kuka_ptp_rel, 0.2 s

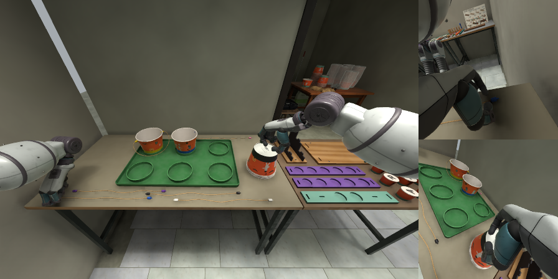R joints 90 63 -55 114 73 -68 16, 711 -267 1025, 0 0 -100, 87 50 0, 10, tips 24 37 133, 26 80 135, 8 54 93. L joints 92 62 -79 62 80 -113 -162, 607 708 812, -4 26 -96, 97 24 3, 10, tips 24 -37 133, 26 -79 135, 9 -54 93. Torso joints 440. Base. Head 0 35. Camera 223 0 1412, 82 0 -57, 0 -100 0

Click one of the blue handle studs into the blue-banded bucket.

L: PTP_REL {A1 -0.15, A2 -0.10, A3 0.17, A4 -1.05, A5 0.25, A6 0.12, A7 -0.68}
L: GRIP(10.1)
